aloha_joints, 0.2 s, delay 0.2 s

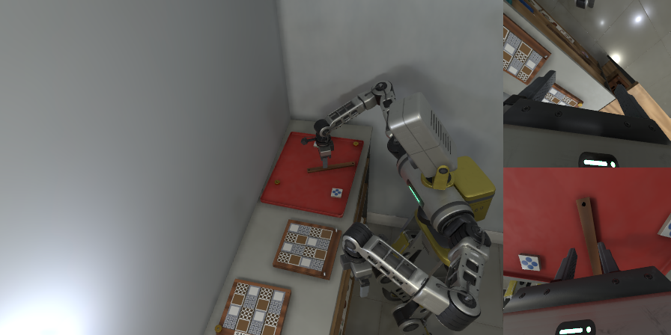R joints 57 105 -74 112 -88 71 15, 281 -496 61, 1 0 -100, -12 -99 0, 40. L joints 120 50 -92 103 -67 105 -125, 401 221 298, 0 0 -100, 0 100 0, 110. Torso joints 408. Base. Camera 649 830 1466, -2 -71 -71, -97 19 -16
[2.086, 0.875, -1.610, 1.792, -1.161, 1.839, -2.175, 1.00, 0.988, 1.833, -1.287, 1.958, -1.542, 1.244, 0.257, 0.36, 0.408, 0.000, 0.000, 0.000]

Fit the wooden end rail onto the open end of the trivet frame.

[2.086, 0.875, -1.610, 1.792, -1.161, 1.840, -2.174, 1.00, 0.982, 1.835, -1.287, 1.929, -1.532, 1.253, 0.249, 0.36, 0.408, 0.000, 0.000, 0.000]
